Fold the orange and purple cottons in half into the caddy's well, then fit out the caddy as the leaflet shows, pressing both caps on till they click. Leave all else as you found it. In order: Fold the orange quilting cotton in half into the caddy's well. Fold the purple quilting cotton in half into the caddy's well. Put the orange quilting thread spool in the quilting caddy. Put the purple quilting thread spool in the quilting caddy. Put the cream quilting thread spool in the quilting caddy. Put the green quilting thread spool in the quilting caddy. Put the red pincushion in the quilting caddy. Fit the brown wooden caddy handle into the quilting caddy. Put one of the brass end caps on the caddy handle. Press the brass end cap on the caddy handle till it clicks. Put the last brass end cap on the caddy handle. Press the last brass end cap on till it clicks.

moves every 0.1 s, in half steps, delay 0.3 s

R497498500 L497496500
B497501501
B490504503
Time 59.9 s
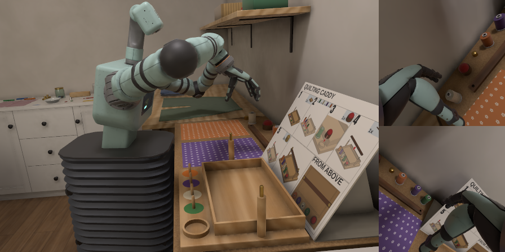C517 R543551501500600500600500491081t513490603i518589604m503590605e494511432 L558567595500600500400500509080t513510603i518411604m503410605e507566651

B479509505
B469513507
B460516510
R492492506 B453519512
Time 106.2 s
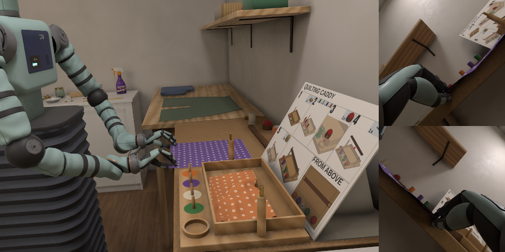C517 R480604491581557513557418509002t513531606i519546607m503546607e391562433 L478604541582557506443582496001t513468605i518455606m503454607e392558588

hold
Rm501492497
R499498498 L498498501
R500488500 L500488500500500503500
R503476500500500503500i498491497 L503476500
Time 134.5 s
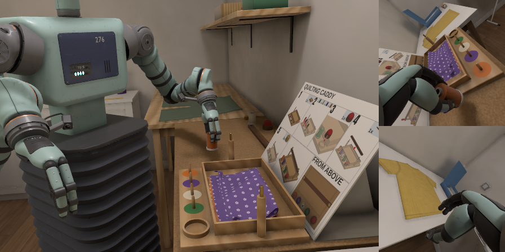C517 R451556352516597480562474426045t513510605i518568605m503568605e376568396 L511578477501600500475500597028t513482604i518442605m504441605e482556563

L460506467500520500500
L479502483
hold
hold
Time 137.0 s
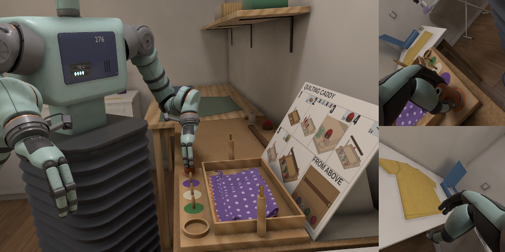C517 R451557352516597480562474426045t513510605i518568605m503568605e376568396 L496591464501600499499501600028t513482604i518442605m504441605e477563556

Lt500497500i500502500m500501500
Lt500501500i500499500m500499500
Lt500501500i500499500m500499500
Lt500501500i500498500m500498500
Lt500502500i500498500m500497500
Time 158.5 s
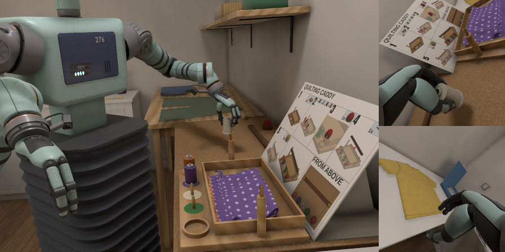C517 R451556352516596480562474426045t513510605i518568605m503568605e376568396 L530575505500600501422500563028t513482604i517442605m503442605e482532585

L459488402500516500500
L457488400499516498500e546558409
L459488402498514501500e536556402
L458490405498514501500e531548398
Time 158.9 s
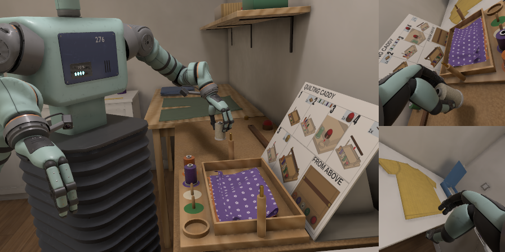C517 R451556352516596480562474426045t513510605i518568605m503568605e376568396 L522573487500600500430500572028t513482604i517442605m503442605e491539575

L457492403498512501500
L458494405498512501500
L458496405500512500500
L456502406500510500500
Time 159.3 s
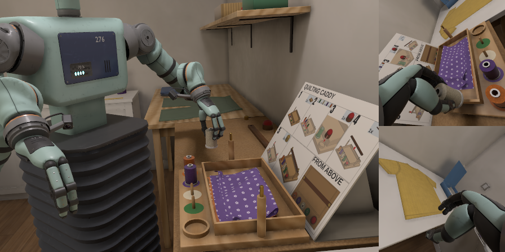C517 R451557352516597480562474426045t513510605i518568605m503568605e376568396 L512571462500600500440500580028t513482604i517442605m503442605e501554548

L460512411497508500500
L464524420497506500500
L475530447498506501500
L488532472
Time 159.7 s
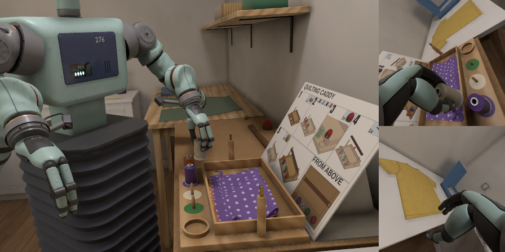C517 R451557352516597480562474426045t513510605i518568605m503568605e376568396 L503572441500600501446499584028t513482604i517442605m503442605e502559525

L497520492
L498506501
hold
hold
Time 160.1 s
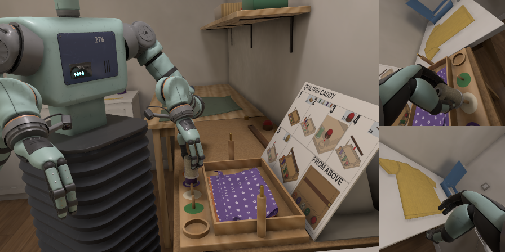C517 R451557352516597480562474426045t513510605i518568605m503568605e376568396 L498579430500600501449499586028t513482604i517442605m503442605e500560519

hold
hold
L501498504
hold
hold
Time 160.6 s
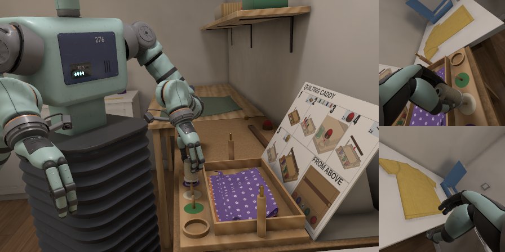C517 R451557352516597480562474426045t513510605i518568605m503568605e376568396 L498579430500600500449500586028t513482604i517442605m503442605e500560519

L500498503
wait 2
L497500502499500498500
L497504502500500497500
L497506502500500497500t500487497m501507497
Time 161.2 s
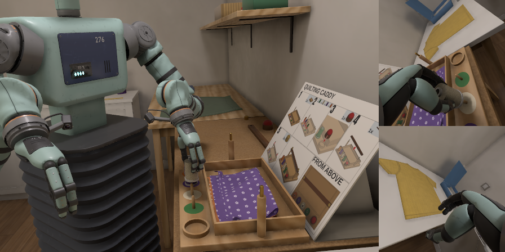C517 R451557352516597480562474426045t513510605i518568605m503568605e376568396 L498579431500600500449500586028t513482604i517442605m503442605e500560520

L497508502
L498512501
L498516501
L500522503
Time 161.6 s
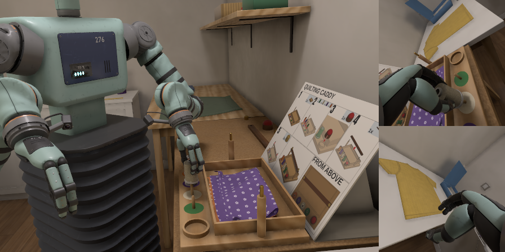C517 R451557352516597480562474426045t513510605i518568605m503568605e376568396 L498581431501600500449501586028t513483604i517442605m504442605e499561520

L500528503
L498530501
L498528501
L500518503
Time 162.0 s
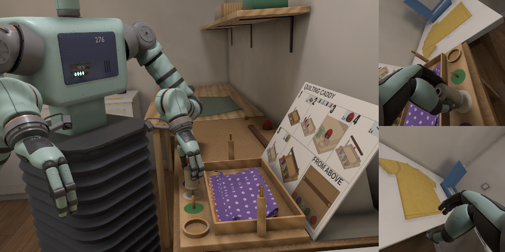C517 R451557352516597480562474426045t513510605i518568605m503568605e376568396 L498586431501600500449500586028t513483604i517443605m504442605e499561521

hold
hold
hold
Lt500493499i500503499m500503499
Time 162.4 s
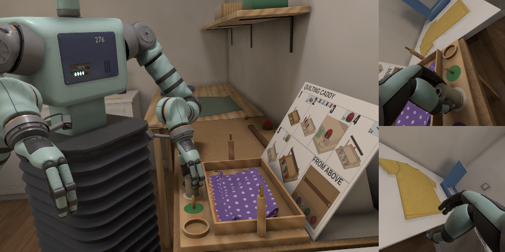C517 R451557352516597480562474426045t513510605i518568605m503568605e376568396 L498591431501600500449501586028t513483604i517442605m504442605e498562523

Lt500499500i500500501m500501500
Lt500501500i500499500m500499500
Lt500502500i500499500m500498500
Lt500502500i500498500m500498500
Lt500503500i500497500m500497500
Li500497500
Lt500501500i500496500m500497500
Lt500499500
Lm500498500
L498484501t500501500i500497500m500497500
L498462501m500497500
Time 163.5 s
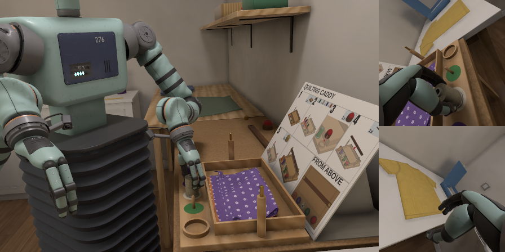C517 R451557352516597480562474426045t513510605i518568605m503568605e376568396 L498591431501600500449501586038t512487604i518437606m503437605e498562523

L501450516t500503500i500497500m500497500
L505454543t500502500e512490528
L512462570500496500500e512488555
L521470590500494500500e507482580
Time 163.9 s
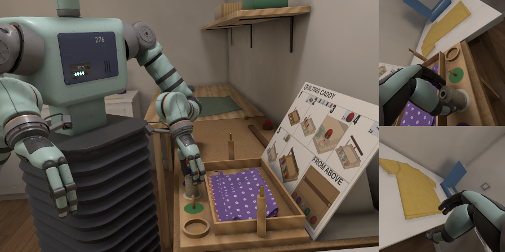C517 R451557352516597480562474426045t513510605i518568605m503568605e376568396 L498585432501600500449501586042t512488604i518433606m503433605e498561523

L527476601502494499500e504474597
L532480602502492499500e503462605
L538484600500490500500e501452607
L544484598500490500500e497442607
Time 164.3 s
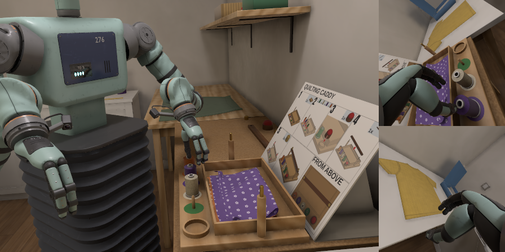C517 R451556352517597480562474426045t513510605i518568605m503568605e376568396 L502578450502600500446501584044t512489604i518432606m503432605e500557540

L552486595501490502500m500499500
L557488592503488500500
L562490586502486499500
L569492581500486500500
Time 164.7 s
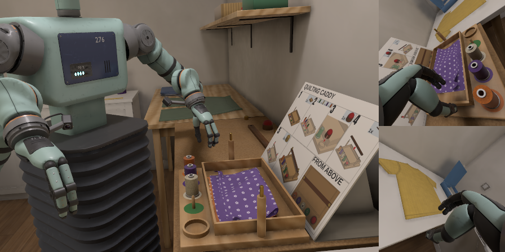C517 R451557352517597480562474426045t513510605i518568605m503568605e376568396 L513575471501600500440501580044t512489604i518432606m503432605e500545563

L573496576500486500500t500501500i500499500
L580498569502484499500
L587500561502482499500
L591502554500480500500
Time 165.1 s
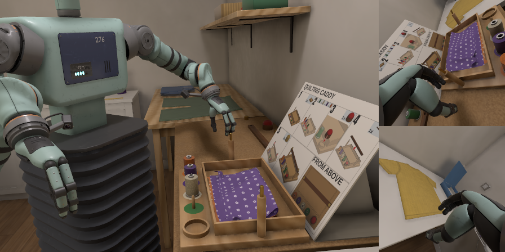C517 R451556352517596480562474426045t513510605i518568605m503568605e376568396 L528574489500600500432500573044t512489604i518432606m503432605e497528579

L594506544499480498500
L598508536500480497500e516512484
L600512525502478499500
L601514515500476500500
